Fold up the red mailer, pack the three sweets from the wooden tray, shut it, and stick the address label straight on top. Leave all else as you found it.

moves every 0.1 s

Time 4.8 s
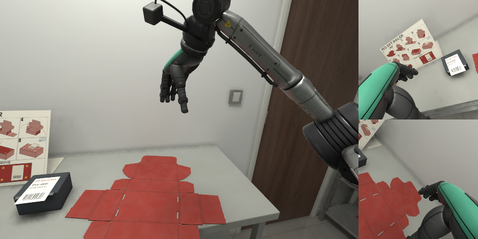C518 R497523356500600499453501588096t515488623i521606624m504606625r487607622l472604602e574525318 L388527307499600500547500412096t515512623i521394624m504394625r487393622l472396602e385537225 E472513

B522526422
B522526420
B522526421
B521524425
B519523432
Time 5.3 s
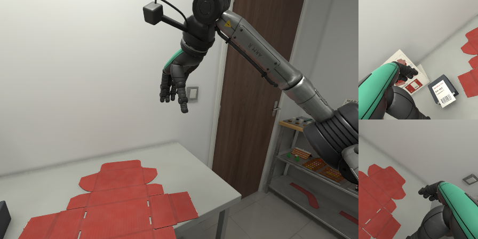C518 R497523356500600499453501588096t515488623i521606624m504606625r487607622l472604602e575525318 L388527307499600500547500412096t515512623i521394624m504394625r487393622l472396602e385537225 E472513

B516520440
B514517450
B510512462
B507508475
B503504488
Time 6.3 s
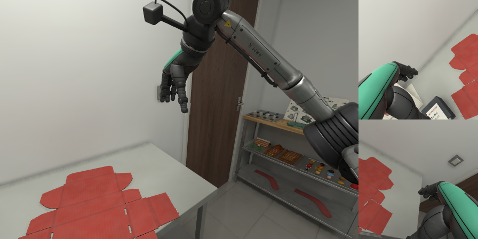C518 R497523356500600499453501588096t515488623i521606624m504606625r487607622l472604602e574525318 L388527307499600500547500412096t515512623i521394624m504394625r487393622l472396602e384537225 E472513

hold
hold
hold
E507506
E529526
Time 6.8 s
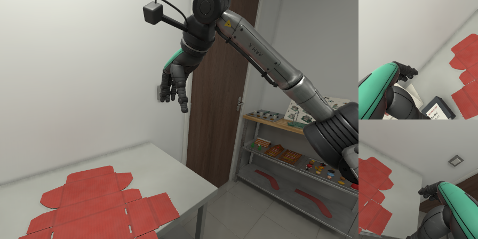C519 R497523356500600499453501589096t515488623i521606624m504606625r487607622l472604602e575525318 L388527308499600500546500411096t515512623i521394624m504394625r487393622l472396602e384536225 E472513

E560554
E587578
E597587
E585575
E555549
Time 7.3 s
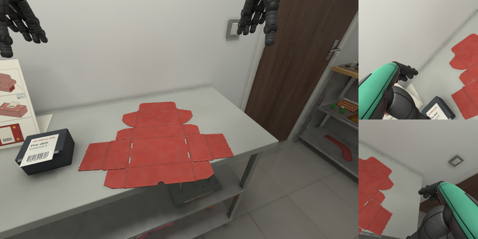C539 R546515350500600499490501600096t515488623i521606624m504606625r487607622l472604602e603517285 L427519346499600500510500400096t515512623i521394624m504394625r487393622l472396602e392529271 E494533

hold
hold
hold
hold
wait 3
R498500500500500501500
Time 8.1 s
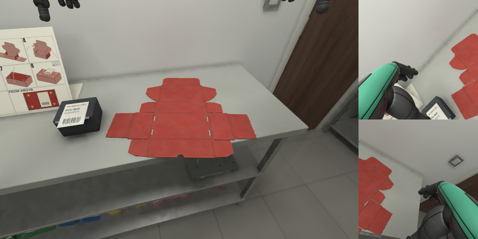C544 R557513346499600499500501600096t515488623i521606624m504606625r487607622l472604602e608515276 L438517354499600500500500400096t515512623i521394624m504394625r487393622l472396602e397527282 E500538

R494502501500500504500
R489504502500499508500
R483505503500499512500
R477506503499499516500e503505498
R472506503498499520500
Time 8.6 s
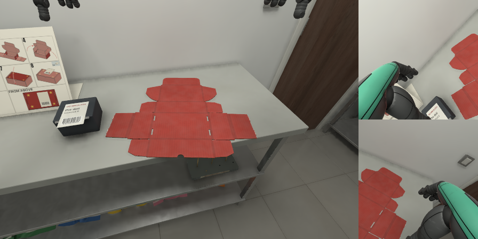C544 R548516347480598498498502600096t515488623i521606624m504606625r487607622l472604602e609517276 L438517354499600500500500400096t515512623i521394624m504394625r487393622l472396602e397527282 E500538

R468504502497500525500
R463502500495500530500e504513499
R461498498493501535500e505514498
R461493496490502539500e507515495
R462487495486504542500e506517496
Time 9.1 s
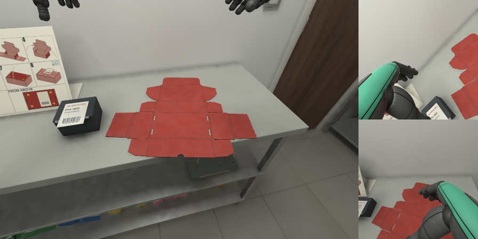C544 R527514346429569488497513599096t515488623i521606624m504606625r487607622l472604602e611524276 L438517354499600500500500400096t515512623i521394624m504394625r487393622l472396602e397527283 E500538

R466478495482505546500e506517495
R472474496477506549500e506520495
R481467499473506552500e506519494
R491463503469506554500e506518493
R503460507464505556500e506517492
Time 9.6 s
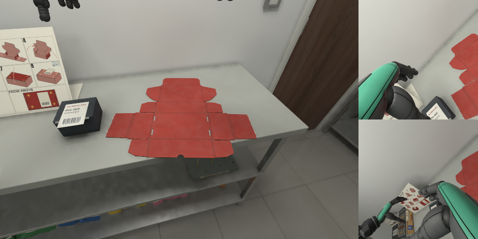C544 R515495346403481487479548585096t515488623i521606624m504606625r487607622l472604602e614533273 L438517354499600500500500400096t515512623i521394624m504394625r487393622l472396602e397527282 E500538

R513461511460504557500
R523465516457503558500
R531473520454501559500
R535485523452498560500
R536499524451496560500
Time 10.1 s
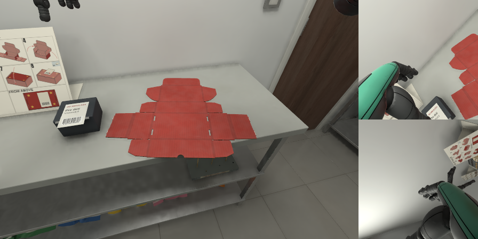C544 R531479358467415540423549540096t515488623i521606624m504606625r487607622l472604602e616540270 L438517354499600500500500400096t515512623i521394624m504394625r487393622l472396602e397527282 E500538

R535514524450496559500
R531528522450496558500
R524542517451497556500e502508496
R518555512452499554500e501508497
R514564505453502552500e501507496
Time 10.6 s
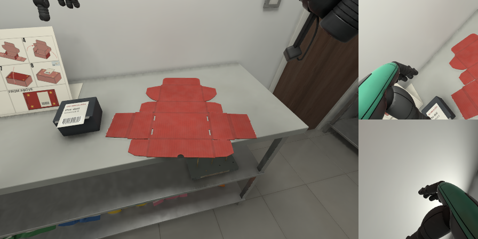C544 R547501369527481594405478522096t515488623i521606624m504606625r487607622l472604602e617544267 L438517354499600500500500400096t515512623i521394624m504394625r487393622l472396602e397527282 E500538

R510570499454505550500e501507496
R507574492455508547500e500507497
R505575487456511543500
R505571484459513539500
R505564483462515535500
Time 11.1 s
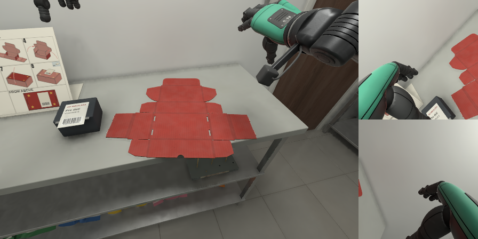C544 R550543362521571567447450569096t515488623i521606624m504606625r487607622l472604602e617549266 L438518354499600500500500400096t515512623i521394624m504394625r487393622l472396602e397527282 E500538

R506558483466517531500
R506551485469517527500
R506544487473516523500
R506537489477515520500e497512499
R505530490481514516500e497512499
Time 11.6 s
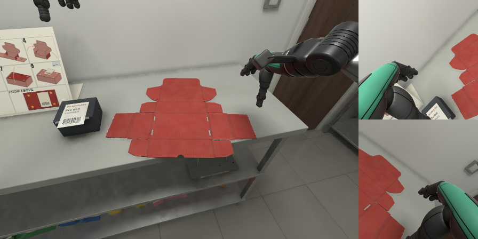C544 R552568353495598521489478597096t515488623i521606624m504606625r487607622l472604602e616554264 L438517354499600500500500400096t515512623i521394624m504394625r487393622l472396602e397527282 E500538

R504523492485511512500e497509499
R502515494490508508500e498505499
R501509496494505505500
hold
R500500500
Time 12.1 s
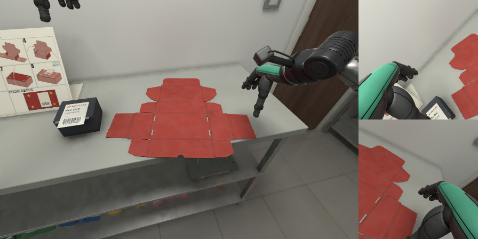C544 R553574350486599509501491600096t515488623i521606624m504606625r487607622l472604602e616557264 L438518354499600500500500400096t515512623i521394624m504394625r487393622l472396602e397527282 E500538

hold
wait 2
L500503501
L501511504501499499500
L501524507
L502538510502498498500
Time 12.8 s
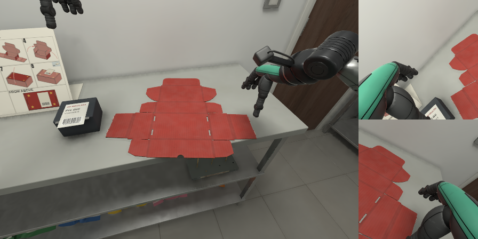C544 R553574350486599509501491600096t515488623i521606624m504606625r487607622l472604602e615557264 L439522355500600501501501400096t515512623i521394624m504394625r487393622l472396602e396530282 E500538

L504551510503498497500
L507560507504499497500
L509564502504500496500
L512564496503501496500
L514561490502502495500
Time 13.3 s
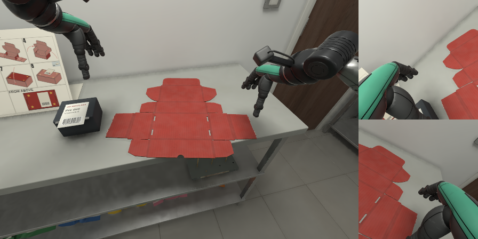C544 R553574350486599509501491600096t515488623i521606624m504606625r487607622l472604602e616557264 L443553358506600507502507400096t515512623i521394624m504394625r487393622l472396602e389545273 E500538

L515554486502502495500
L514545485501502495500
L511533486500502496500
L507520490500502498500
L503508495500501499500
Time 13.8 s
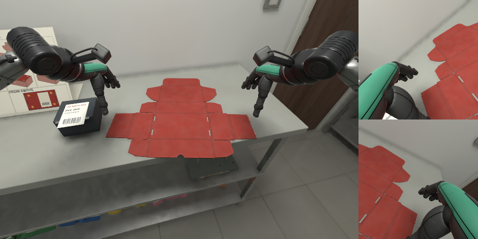C544 R553574350486599509501491600096t515488623i521606624m504606625r487607622l472604602e616557264 L449574352513599509499509400096t515512623i521394624m504394625r487393622l472396602e384553264 E500538

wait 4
L500499500
hold
L500499500
hold
hold
R502512512493500499500 L498512513493500502500
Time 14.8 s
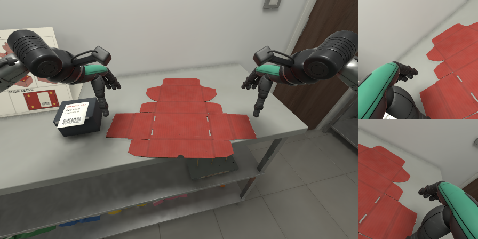C544 R553574350486599509501491600096t515488623i521606624m504606625r487607622l472604602e616557264 L450574351514599509499509400096t515512623i521394624m504394625r487393622l472396602e384553264 E500538

R505526525485500497500 L496526526486501503500
R505534532482500496500 L497534534483501504500
R504534531484500496500 L497534533484501504500
R503534523488501497500 L498534524488500504500
R502534514492501498500 L498534514492500503500
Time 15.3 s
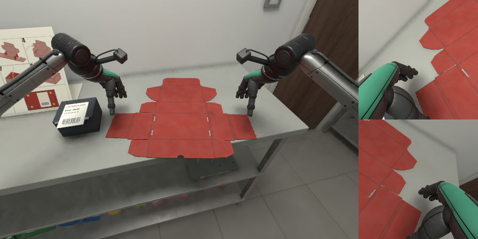C544 R555590362492598482501518598096t515488623i521606624m504606625r487607622l472604602e603561277 L448590364508598482498482402096t515512623i521394624m504394625r487393622l472396602e398557278 E500538

R501531505 L498531506
R501527501499500499500 L499527502
R500519500 L499520500
R500513500 L500514500
R500510500 L500510500
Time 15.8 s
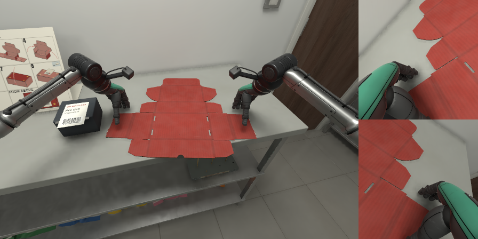C544 R555602364493597479502521598096t515488623i521606624m504606625r487607622l472604602e600564278 L447603366507598479498479402096t515512623i521394624m504394625r487393622l472396602e400561279 E500538

R500509500 L500509499500500500500
R500506500 L500506499
L500506499
hold
hold
R500504500
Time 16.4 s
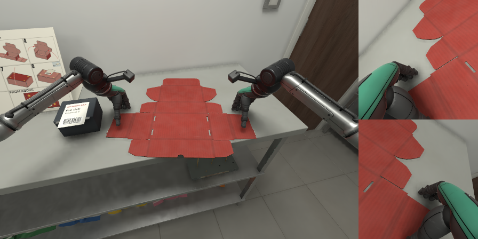C544 R555605365493598480502520598096t515488623i521606624m504606625r487607622l472604602e600565278 L447604367506598481498481402096t515512623i521394624m504395625r487393622l472396602e400561279 E500538

R500506500 Lm500498501
hold
Lm501498501
Rm500501501
hold
Rm500502501
B497496504
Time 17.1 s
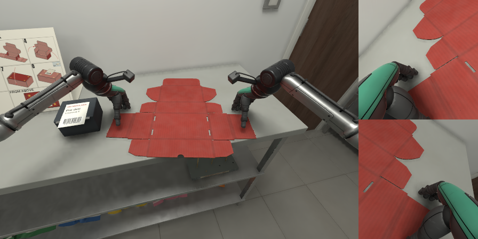C544 R555605365493598481502519598096t515488623i521606624m504605625r487607622l472604602e601566278 L447604367506598481498482402096t515512623i521394624m504394625r487393622l472396602e400562279 E500538

B493488510
B487478518
Rm502502500 B483470524
Lm499508503 B479464530
Rm500497501 Lm499511503 B476460534
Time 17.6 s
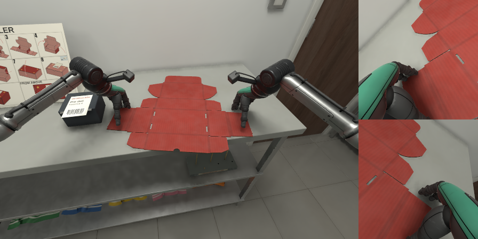C544 R555605365493598481502519598096t515488623i521606624m505613624r487607622l472604602e601566277 L447604367507598482498482402096t515512623i521394624m505385624r487393622l472396602e400561279 E500538

Rm499494502 Lm499512503 B474456536
Rm499491503 Lm499514503 B474455537
Rm499490503 Lm499513503 B475456536
Rm499490503 Lm500511502 B477460534
Rm499490502 Lm500509502 B479464530
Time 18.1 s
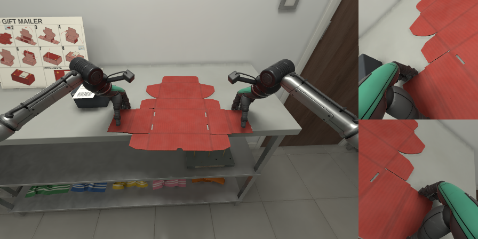C544 R555605365493598482501519598096t515488623i521606624m505610625r487607622l472604602e600566278 L447604367506598482498482402096t515512623i521394624m503394626r487393622l472396602e399562279 E500538

Rm498490502 B483471524
Rm498490502 Lm500506501 B488480517
B493489509
Rm499493501 Lm501503500
Lm501502501
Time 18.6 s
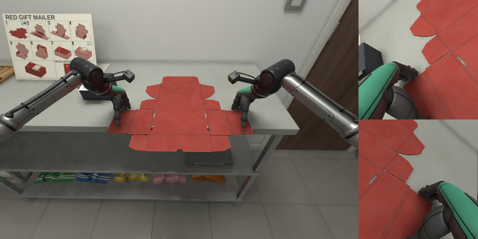C544 R555605365493598482501519598096t515488623i521606624m503606625r487607622l472604602e600566278 L447604367506598481498481402096t515512623i521394624m504398626r487393622l472396602e400562279 E500538

Lm500501501
Rm501495501 Lm500499501
Lm499498501
Rm501496501 Lm499497500
Lm500497500
Rm500497502 Lm500496500
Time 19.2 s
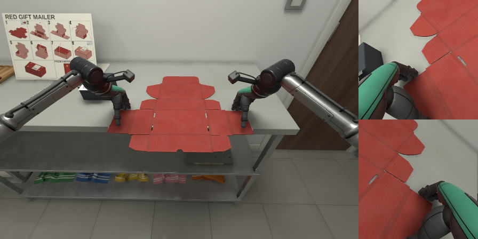C544 R556605365493598481502519598096t515488623i521606624m504605626r487607622l472604602e601566278 L447604367506598481498481402096t515512623i521394624m504397626r487393622l472396602e400561279 E500538

Lm500495500
hold
R500498502500500500500m501498501 L501498501500500500500m500494500
R500486507500501502500 L507486500502500500500m500494500
R501473513500502506500m501500500 L515473498504501500500
R502474514500503511500m500503499 L527474488508502500500m500501500
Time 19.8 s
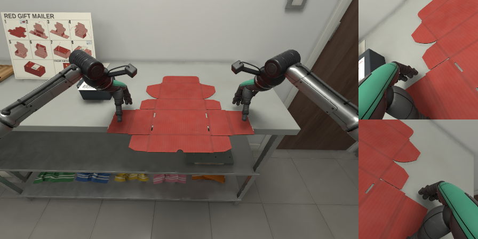C544 R556598368488598482503518598096t515488623i521606624m505603627r487607622l472604602e600564278 L452597366506599486497486401096t515512623i521394624m504391626r487393622l472396602e400560278 E500538

R502482514501505515500 L537484479512502501500
R502489515501506517500 L543492474514502501500m500502500
R502491516501506517500 L545494475514503500500
R502493516501506517500 L545497477513503500500
R501493516502507517500 L546499479513503501500e511510503
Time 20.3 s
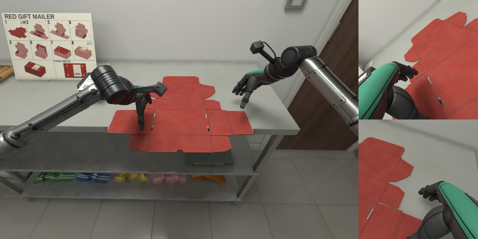C544 R555592376458590486507519598096t515488623i521606624m504606626r487607622l472604602e598564280 L474593355505599511493511401096t515512623i521394624m504393626r487393622l472396602e400565276 E500538

R501492515502507517500 L548504482513504501500e516512506
R502492515502506517500 L549508485513504501500e521516507
R502493515502506517500 L550513486513504500500e525519506
R500493515502506518500 L547512488512504500500
R499496513502506518500 L530508492508503500500
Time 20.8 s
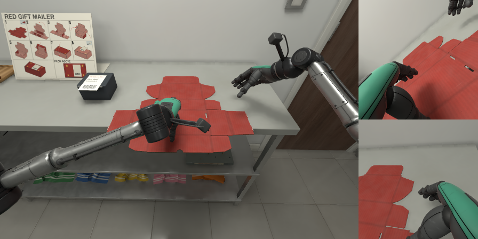C544 R554588385431572495513519597096t515488623i521606624m504606626r487607622l472604602e595567281 L499597348505594532486533406096t515512623i521394624m504394626r487393622l472396602e411573280 E500538

R497499511502506518500 L511503497
R496501509503505517500
R495502508504505517500
R495503508504505517500
R495504508504505518500
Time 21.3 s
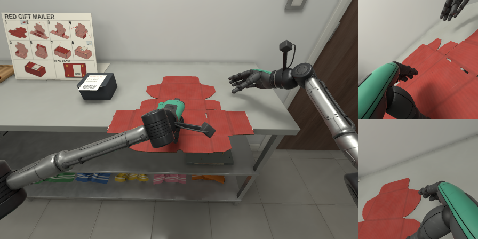C544 R551588390412547505516518597096t515488623i521606624m504606626r487607622l472604602e591572280 L500597348505594534486534407096t515512623i521394624m504394626r487393622l472396602e413574280 E500538

R494504508504505518500
R494504508504505517500
R494503507503505517500
R493503507503504518500
R493504508504504518500
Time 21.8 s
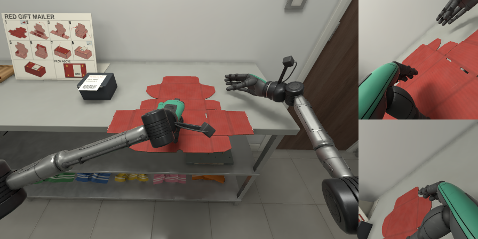C544 R547589394403517515518517597096t515488623i521606624m504606626r487607622l472604602e583579279 L500597348505594534486534407096t515512623i521394624m504394626r487393622l472396602e413574280 E500538

R494503508504505516500
R496502505502504510500
hold
R500500500500500501500
hold
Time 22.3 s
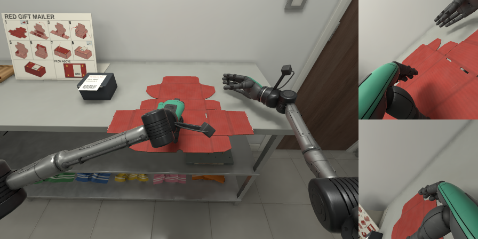C544 R546589396402504519520517597096t515488623i521606624m504606626r487607622l472604602e578581280 L500597348505594534486534407096t515512623i521394624m504394626r487393622l472396602e413574280 E500538

hold
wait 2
Lt505497501i500497499
Lt533476502i501487494m500492499r500497499
Lt556446489i503478488m500481495r499488496l498496497
Lt551421469i505469477m500467487r497476488l494493495
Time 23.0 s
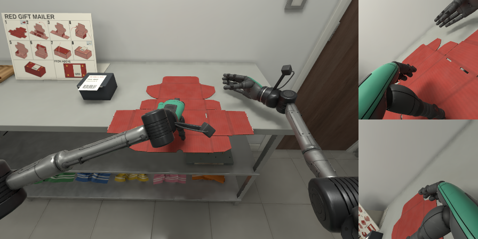C544 R546589396402504519520517597096t515488623i521606624m504606626r487607622l472604602e578581280 L500597348505594534486534407090t551488624i522382619m504384624r487388620l472395602e413574280 E500538

Lt514414454i504476480m500464480r496473484l491487489
Lt485438463i502487488m500480488r497482487l491485486
Li501494494m500490491r498490491l494489489
Lt487489494i501496496m500495494r499492492
Lt494496498i501497496l498496496
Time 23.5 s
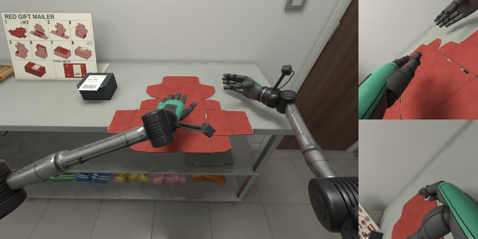C544 R546589396402504519520517597096t515488623i521606624m504606626r487607622l472604602e578581280 L500597348505594534486534407031t560399576i526358600m504348604r483358601l462382591e413574280 E500538

L500509501504500500500t496498500l498495494
L501527502510499499500i500496495l499496495
L501540503514499498500t499499499i500496496
L502543504516500498500e501519483
L502539505517500499500i500499498e503516486
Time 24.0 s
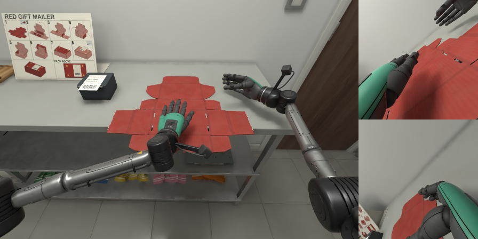C544 R546589396402504519519517597096t515488623i521606624m504606626r487607622l472604602e578581280 L500611350507587549488550414031t556396575i527356596m504346601r483355598l461380589e413580274 E500538

L501533505517500499500i500501501
L501526506517500499500
L500522508517500500500
L500519510517500500500t499500500
L500519511517500500500t499499500
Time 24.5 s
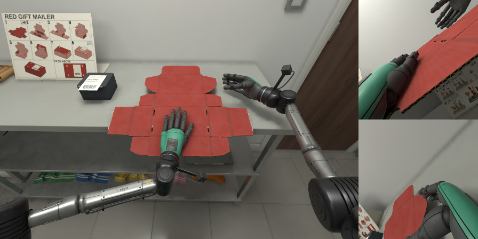C544 R546589396402504519520517597096t515488623i521606624m504606626r487607622l472604602e578581280 L501624355507568573488573433030t555396574i526356597m504346601r483355598l461380589e418588269 E500538

R491500500500499500500 L500514510513500500500t499499500
R475502500500498501500 L499511506506500500500r500500499l500499498
R463504501500497502500 Lt500501501m501501501l500499498
R458504502500496502500 Lt501501501i501501501m501501502r500501501
R458502502500496502500e485500505 Lm501502503l501500499
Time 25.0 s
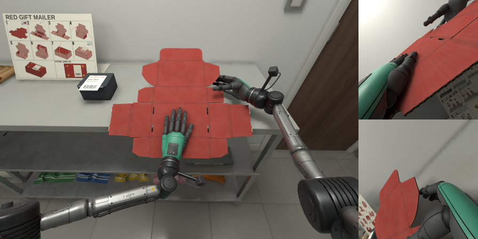C544 R533589396401502515515517597096t515488623i521606624m504606626r487607622l472604602e573583281 L501625357508557581489582443030t554395573i527355595m504345600r483354595l460377585e421590269 E500538

R459503502500496502500e485499505 Lt502502502l500500499
R469503501 L497509501494499502500i500502502r500502503l500500499
R484502502 L497508497486499502500t502502502l500500498
R497499501500498500500 L497508493481500502500i500503503m500503503r500503503l500500498e489494502
R502498498501496499500 L498507491479500502500l500500498
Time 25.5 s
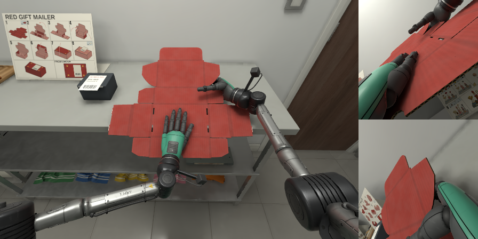C544 R520590395401500511510517598096t515488623i521606624m504606626r487607622l472604602e568582283 L501625355507568573488573433031t555395574i527355595m505345600r483354596l460377585e418588269 E500538

R504496496503495498500 L498506491478500503500t502502502m500504504r499503503l500500497
R504495495503494498500 L498506490477500503500r499504504l499499496
R504494494503494498500 L498505491477500503500r499504505
R504493493502494497500 L498504492477500502500t503502502i501503504r499504505l500499499
R504491489503492496500 L498503492476500502500l500499500
